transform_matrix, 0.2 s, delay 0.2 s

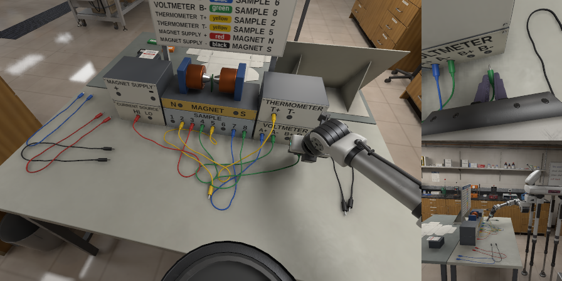R 732 -187 45, 49 -1 -87, 0 -100 1, 11. Base. Head 12 49. Camera 247 16 595, 65 14 -75, 21 -98 0
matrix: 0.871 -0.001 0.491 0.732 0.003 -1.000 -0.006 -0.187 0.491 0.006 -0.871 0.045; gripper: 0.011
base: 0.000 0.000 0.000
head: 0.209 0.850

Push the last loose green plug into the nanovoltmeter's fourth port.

matrix: 0.868 0.000 0.496 0.736 0.002 -1.000 -0.004 -0.186 0.496 0.004 -0.868 0.043; gripper: 0.000
head: 0.211 0.847
